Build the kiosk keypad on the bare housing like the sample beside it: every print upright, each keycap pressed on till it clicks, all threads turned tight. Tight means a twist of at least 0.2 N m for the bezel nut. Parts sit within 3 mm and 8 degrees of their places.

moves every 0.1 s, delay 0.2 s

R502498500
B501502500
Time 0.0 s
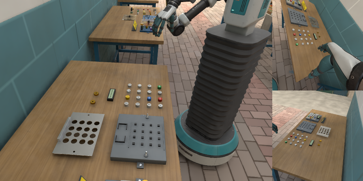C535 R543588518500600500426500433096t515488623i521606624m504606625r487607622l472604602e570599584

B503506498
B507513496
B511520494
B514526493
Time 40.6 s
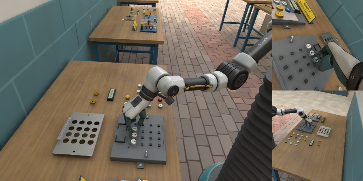C535 R503641386500600500413500451008t516530624i516560626m506545563r490543556l478542551e600597420

R502498500t500497500i500503500
R502496500t500495500i500505500
R502490500t500492500i500511500m500498503r500498503l500499501
R502484503t500496500i500508500m500499503r500499506l501498505
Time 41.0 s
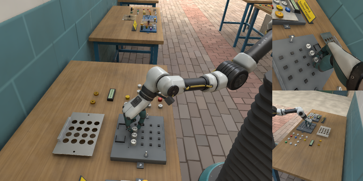C535 R504641386500600500413500451013t515526624i516563625m506545563r490542556l478542551e600597421

R506481515m500498508l500499504
R510484529500499500500m500499507r500500503
R514490542500497500500m500500506r500500502l500500502
R516495549500494500500m500501503r500500502
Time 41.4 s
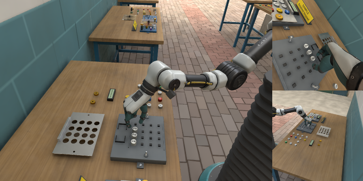C535 R505635392500600500413500451020t515522624i516571625m506543571r490541562l478540555e601600425

R518498552500493500500r500500502
R518498553500493500500m500500501r500500502l500500502
R518498552500493500500r500500502
R517499552500493500500m500500501
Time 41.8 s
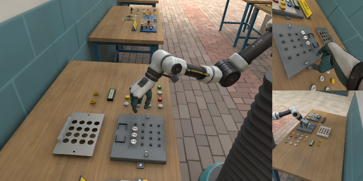C535 R511634413500600500418499443020t515522624i516571625m506543573r490540564l478540557e605607446

R517502552500493499500l501500501
R517505550500493499500
R515509544500495500500
R512513534500497500500l500499501
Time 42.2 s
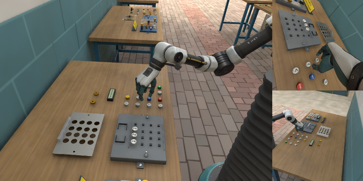C535 R518636435500600500424500435020t515522624i516571625m506543574r490540566l479540559e610606472

R507515520
R504513509
R502507502
R501502500
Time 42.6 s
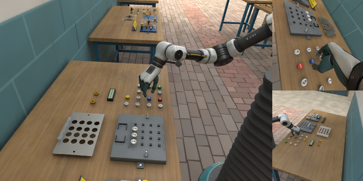C535 R521642446500600500426500433020t515522624i516571625m506543574r490540566l478539560e614604483

hold
hold
hold
hold
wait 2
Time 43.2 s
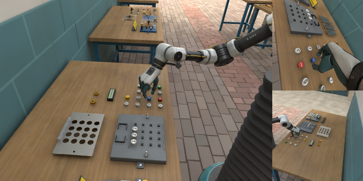C535 R521643446500600500425500433020t515522624i516571625m506543574r490540566l478539560e614604483

hold
R501498499
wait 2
R501507498t500505500i500495500
R501514497
R502512498i499495500
R501504499t500504500i500495500
R501500500i500495500
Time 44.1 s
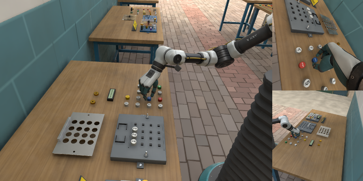C535 R521647445500600500426500433014t515527624i515567625m506543574r490540566l478539560e615606481

Rt499504500i500495500
Rt499504500i500495500
Rt500502499i500497499
Rt501506498i501493497m500500498r500500498l501501498
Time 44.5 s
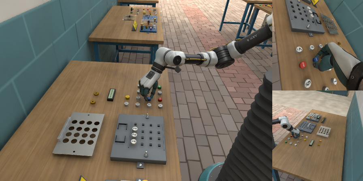C535 R521647445500600500425500433009t515529625i515563626m506543574r490540566l478539560e615606480

R501498499t502511497i502489496m500500497r500500497
R501491498m500500497r500500497l501500497
R500483496m500500497r500500497l501500497
R497474488t501511497m500500497r500500497
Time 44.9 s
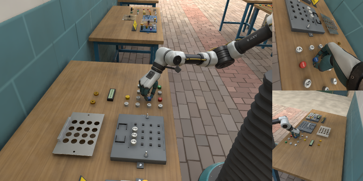C535 R521647445500600500425500433008t515530624i516561625m507544572r490540563l479539558e615605481

R494470478m500500497r500500497l500500498
R489474464m500500497r500500497l500500498
R484481452
R482489446m500500497r500501497l500501498
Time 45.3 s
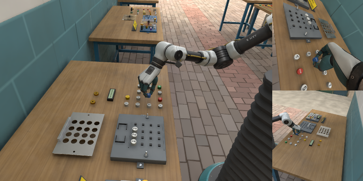C535 R518636437500600500425500433007t515530624i516561625m507544568r490540560l479539554e610606473

R482494445
R482497445m500500497l500501498
R483498447
R485499453m500501498r499501499l500501499
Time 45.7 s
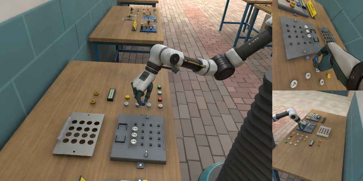C535 R510634414501600500426500433007t515530624i516561625m507544565r490541557l479541552e602605447

R488501461
R492504473
R495505483r500502499
R498503493
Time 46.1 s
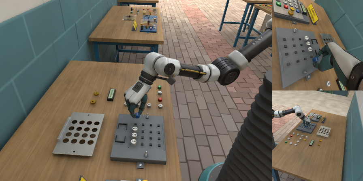C535 R505635397501600500426500433008t515530624i516561625m507545563r490542556l478542551e598599431

hold
R502499500
hold
hold
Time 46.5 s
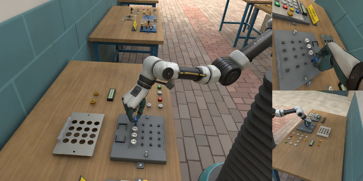C535 R504636395500600500426500433008t515530624i516561625m507545563r490543556l478542551e598598430

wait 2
R502503500500502500500
R502508500500505500500
R502509500
R501505500
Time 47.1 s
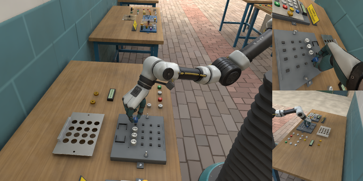C535 R504638395500600500424500435008t515530624i516561625m507545563r490543556l478542551e598599429

R501504500
R502503500
R502501499
hold
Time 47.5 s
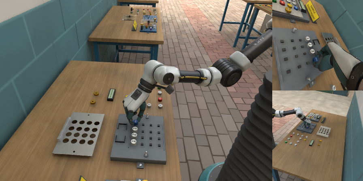C535 R504641395500600500423500437008t515530624i516561625m507545563r490543556l478542551e599600429

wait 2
Rt501505499i501495499
R501497500t501500500i500499500
Rt500498500i500502500
R501496500t500496500i500504500
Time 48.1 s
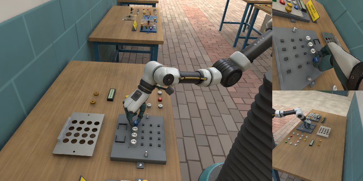C535 R504641395500600500423500437008t515530624i516562625m507545563r490543556l478542551e599599429

R502490500t500493500i500508500m500500502r500499502l500499501
R502483503t500495500m500500504r500496504l500499504
R502482516m500500506r500499505l500499503
R504484531m500500506r500499503l501499505
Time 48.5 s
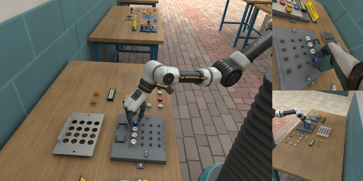C535 R504639395500600500423500437017t515524624i516568625m507545564r490543557l478541552e599599430

R505490544500499500500m499500505r500501504
R505495551m499499505l501499504
R506498555500498500500r500500503
R506499555i499500500r500500502
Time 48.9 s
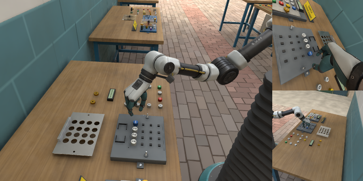C535 R505634409500600500423500436020t515523624i516571626m506544571r490541562l478540557e599602443

R506501555500498500500
R505504552500498500500r500499501
R505509546r500499501
R504514535500499500500
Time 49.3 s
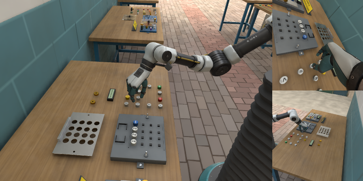C535 R507635433500600500425500434020t515523624i515571626m506543574r490541565l479539559e601601464

R503515521r500500501
R502512510
R502507502
hold
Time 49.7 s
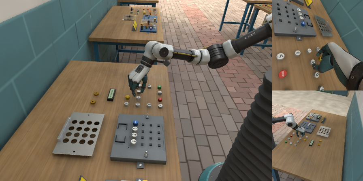C535 R507641446500600500426500433020t515523624i515571626m506543574r490540566l479539559e603600471

hold
hold
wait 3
R501506499t500504500i500494500
R501513499
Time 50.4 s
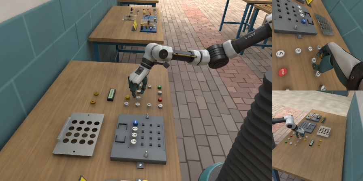C535 R507643446500600500426500433020t515523624i515571626m506543574r490540566l479539559e603601471

R501511499t500504500i500494500
R501504500t500504500i501494500
Ri501494500
Rt499504500i500494500
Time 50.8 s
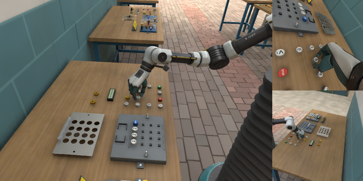C535 R507647446500600500426500433012t515527624i515565626m506543574r490540566l479539559e603601470

Rt500501500i500497499
Rt500505499i500494498m500500499r500500499
Rt501510497i501490496m500500497r500500497l500500498
R501497499t502512496i502489496l501500497
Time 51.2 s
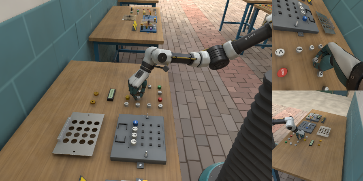C535 R507647446500600500426500433009t515528625i516561626m506544574r490540566l479539559e603601470

R501490498m500500497r500500497
R502482496t501509498i501493498m500500497r500500497l501501497
R502474488t500505499i500495499m500500497r500500497
R502471477m500500497r500500497l500500498
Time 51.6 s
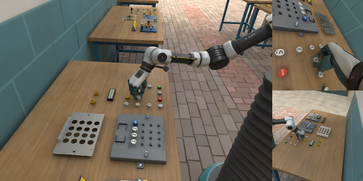C535 R507645446500600500426500433008t515529624i516560625m506544571r490540563l479539556e603601470

R502474461m500500497r500501498l500501499
R503481449
R503489443
R502493442
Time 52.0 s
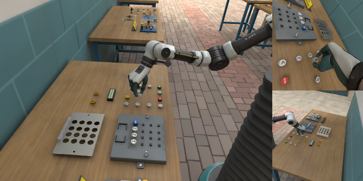C535 R508635434500600500426500433009t515529624i515561626m506544567r490541559l479540554e602603461

R503497442
R503498442
R503498442
R503497443
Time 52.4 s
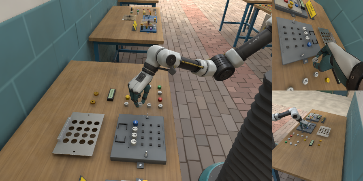C535 R509634410500600500426500433009t515529624i515561626m506544566r490541559l479541554e601604440

R503498442
R503499443
R503501450
R503502458
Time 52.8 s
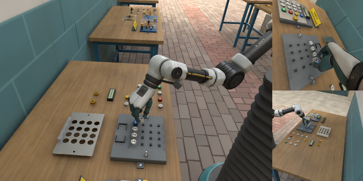C535 R510633386500600500426500433009t515529624i515561626m506544566r490541559l479541554e602600422

R502504471
R502504482
R502503493
hold
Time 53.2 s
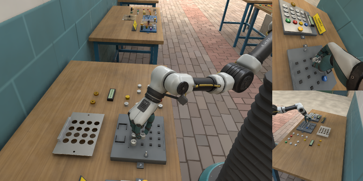C535 R511635370500600500426500433009t515529624i515561626m506544566r490541559l479541554e602595413

R501498499
hold
hold
hold
hold
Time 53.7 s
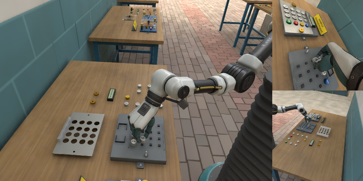C535 R511636369500600500426500433009t515529624i515561626m506544566r490541559l479541554e602595413

R501504500500501500500
R500510499500503500500
R500510499
R501505499
R501503500
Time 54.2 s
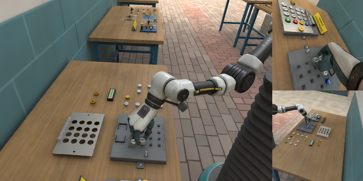C535 R511640369500600500424500435009t515529624i515561626m506544566r490541559l479541554e602595412

R502503500
R502502500t500506499
hold
hold
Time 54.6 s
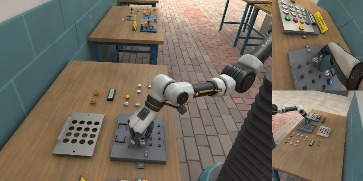C535 R511641369500600500424500435009t515529624i515560626m506544566r490541559l479541554e603595412

Rt500503499i500497499
R501498500t501500500i500499500
Rt500498500i500502500
R501496500t500496500i499504500
R502490500t500492500i500511500m500500502r500500502l500499501
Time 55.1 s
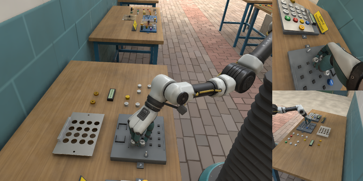C535 R511641369500600500424500435010t515528624i515561626m506544566r490541559l479541554e603595413

R502484503t500494500m500501503r500499503l500499502
R506482513t500499500i500506500m500501504r500498503
R510484527m500500502r500499503l500500502
R514490540m500500502l500500502
